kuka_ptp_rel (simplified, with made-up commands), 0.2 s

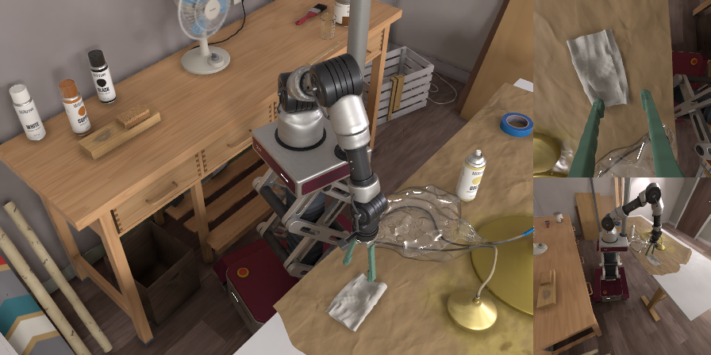R joints -71 47 11 116 -28 20 89, 122 451 831, 0 0 -100, 28 -96 0, 70. Torso joints 238. Camera 789 1157 2111, -34 -64 -69, -87 50 -3

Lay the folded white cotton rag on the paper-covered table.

PTP_REL {A1 4.57, A2 -2.02, A3 2.89, A4 -1.86, A5 0.60, A6 4.30, A7 -3.98}
GRIP(91.2)
